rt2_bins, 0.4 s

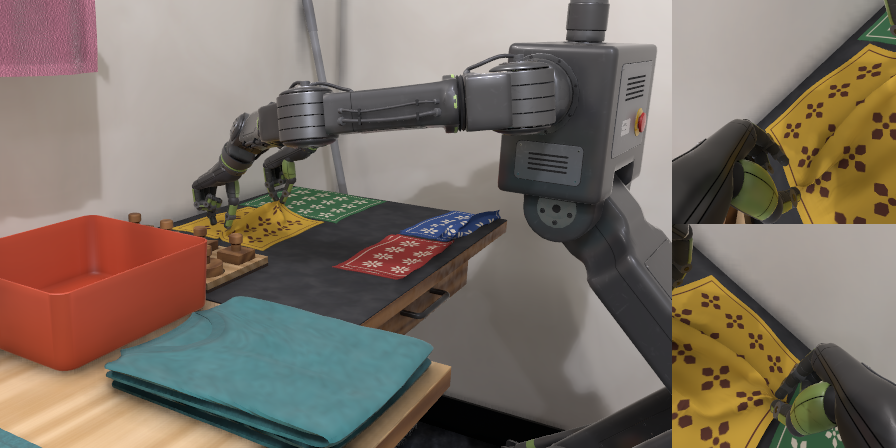R 686 -11 804, 0 1 -100, 98 19 0, 0, tips 16 38 123, 16 54 124, 7 45 63, -10 43 56, -22 42 51. L 675 196 796, -1 0 -100, -100 5 1, 16, tips 14 -25 124, 16 -69 126, 7 -43 74, -10 -40 66, -22 -39 60. Base. Camera -342 1244 1201, 55 -79 -27, -82 -57 2

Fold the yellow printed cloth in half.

0 128 128 128 128 128 128 254 128 128 128 128 128 128 128 128 128 128 128 128 128 128 128 130 128 122 128 128 128 208 129 128 128 128 128 128 128 128 128 128 128 128 128 128 128 128 128 128
